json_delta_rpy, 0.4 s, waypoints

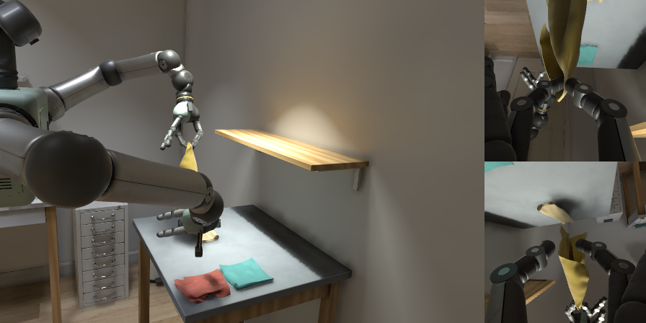R 512 -171 160, 19 80 -57, -97 23 1, 24, tips 0 -22 145, 23 101 131, 0 20 147, -23 103 129. L 554 77 346, 1 -46 -89, 100 2 0, 0, tips 0 9 145, 23 -86 142, 0 -7 148, -23 -78 145. Base. Camera 227 -1034 560, 42 88 -22, 91 -41 7

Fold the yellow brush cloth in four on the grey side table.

{"right": {"position": {"x": -3.0, "y": 20.5, "z": 2.7}, "rotation": {"roll": 4.0, "pitch": -1.5, "yaw": -0.9}, "thumb": {"thumb_x": 0.0, "thumb_y": 0.1, "thumb_z": 0.1}, "index": {"index_x": 0.0, "index_y": 2.3, "index_z": -2.2}, "middle": {"middle_x": 0.0, "middle_y": 0.1, "middle_z": -0.2}, "ring": {"ring_x": 0.0, "ring_y": 0.4, "ring_z": -0.3}}, "left": {"position": {"x": -0.4, "y": -0.3, "z": 7.8}, "rotation": {"roll": -0.2, "pitch": 0.0, "yaw": 1.8}, "thumb": {"thumb_x": 0.0, "thumb_y": -27.1, "thumb_z": -16.4}, "index": {"index_x": 0.0, "index_y": -0.2, "index_z": -0.1}, "middle": {"middle_x": 0.0, "middle_y": 41.3, "middle_z": -29.7}, "ring": {"ring_x": 0.0, "ring_y": -0.1, "ring_z": -0.1}}, "base": {"forward": -0.1, "left": 0.1, "turn_left": 0.0}}
